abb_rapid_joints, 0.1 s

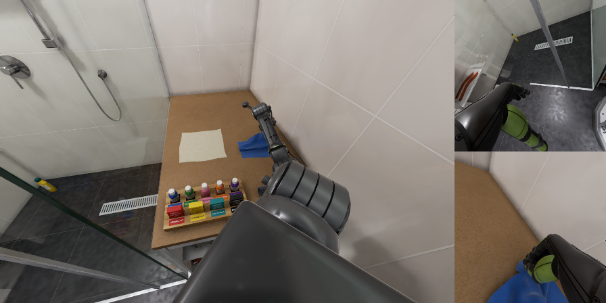R joints 6 45 39 75 -1 -81 59, 309 -765 884, 11 -10 -99, -16 -98 8, 0, tips 16 46 121, 22 51 126, 3 45 125, -13 47 121, -27 49 109. L joints -30 42 -3 120 22 -58 26, 281 320 724, -17 1 -99, -99 0 17, 96, tips 15 12 123, 21 -106 124, 4 -106 125, -13 -107 122, -28 -104 102. Torso joints 445. Base. Head -55 45. Camera 67 -68 1416, 41 -58 -71, -82 -57 0
T_ROB_R: MoveAbsJ [6.4,44.7,38.6,75.3,-1.3,-80.9,58.7], vmax, fine, tool0;
T_ROB_R: g_MoveTo 0.0;
T_ROB_R: Set_thumb [16.2,45.5,120.8];
T_ROB_R: Set_index [22.1,51.0,125.8];
T_ROB_R: Set_middle [3.4,44.9,124.5];
T_ROB_R: Set_ring [-12.6,47.2,121.2];
T_ROB_R: Set_little [-27.4,49.1,109.4];
T_ROB_L: MoveAbsJ [-30.0,42.1,-2.6,120.4,22.4,-57.8,25.8], vmax, fine, tool0;
T_ROB_L: g_MoveTo 96.0;
T_ROB_L: Set_thumb [15.0,12.0,123.1];
T_ROB_L: Set_index [21.1,-105.7,124.2];
T_ROB_L: Set_middle [4.0,-106.2,125.3];
T_ROB_L: Set_ring [-12.6,-106.9,121.5];
T_ROB_L: Set_little [-28.2,-104.4,102.2];
Set_torso [444.6];
Set_base [0.0,0.0,0.0];
Set_head [-54.9,45.0];

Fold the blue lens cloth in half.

T_ROB_R: MoveAbsJ [3.5,43.2,42.2,79.7,-2.3,-82.1,60.4], vmax, fine, tool0;
T_ROB_R: Set_thumb [19.2,66.0,110.4];
T_ROB_R: Set_index [19.3,32.0,116.4];
T_ROB_R: Set_middle [5.0,37.8,120.2];
T_ROB_R: Set_ring [-12.6,47.1,121.2];
T_ROB_R: Set_little [-27.3,49.0,109.4];
Set_base [0.0,0.1,0.0];
